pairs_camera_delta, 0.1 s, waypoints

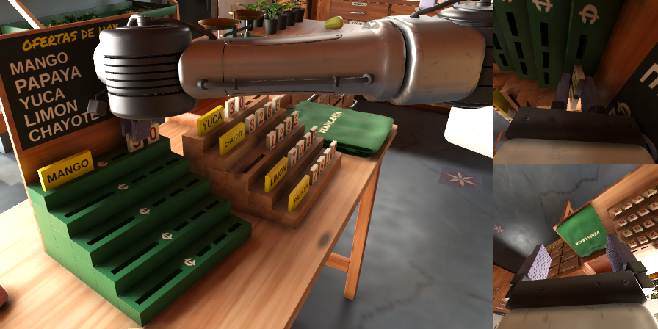R 461 -389 989, -1 87 49, -78 30 -54, 94. L -231 -70 867, -11 82 56, -79 -42 46, 22. Camera 573, 1 -87 -49

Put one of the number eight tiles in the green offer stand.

R: position x=+0 y=+0 z=+0 | L: position x=+5 y=-13 z=-8 rotation rx=+0.7 ry=-0.3 rz=+0.4
